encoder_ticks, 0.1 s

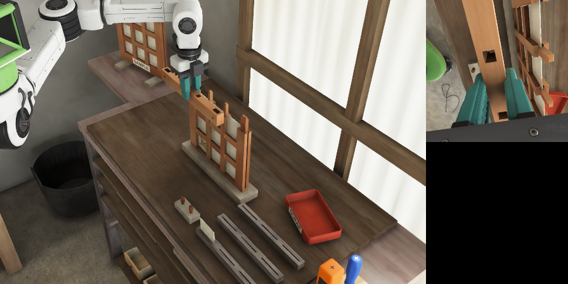R joints -27 98 90 85 -98 -91 56, 826 -159 1184, 0 0 -100, 92 -40 0, 24. Torso joints 545. Base. Camera -144 -819 1980, 66 40 -64, 51 -86 0
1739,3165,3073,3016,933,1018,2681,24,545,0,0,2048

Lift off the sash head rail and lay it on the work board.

1691,3124,3100,3081,971,1052,2667,0,544,0,0,2048
